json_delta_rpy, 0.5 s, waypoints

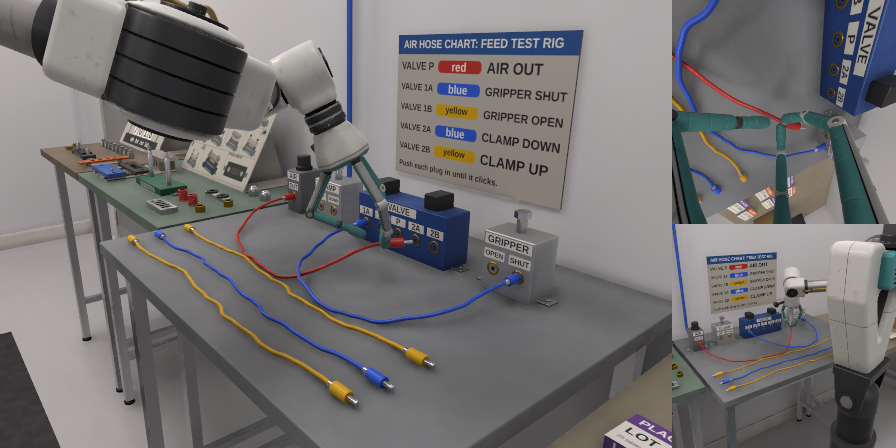R 593 -487 928, 24 -35 -90, 52 -74 43, 15, tips 0 -27 168, 7 -2 195, -8 -1 196. Base. Camera -113 -937 1227, 75 58 -31, 61 -79 -1

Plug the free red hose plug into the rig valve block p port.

{"arm": {"position": {"x": 53.8, "y": 70.7, "z": -5.2}, "rotation": {"roll": 0.4, "pitch": 0.0, "yaw": 32.8}, "grip": 0.15, "thumb": {"thumb_x": 0.0, "thumb_y": -0.3, "thumb_z": -0.2}, "index": {"index_x": -22.2, "index_y": -2.8, "index_z": -9.4}, "middle": {"middle_x": 22.6, "middle_y": -2.8, "middle_z": -9.3}}, "base": {"forward": 0.1, "left": -0.2, "turn_left": 0.0}}
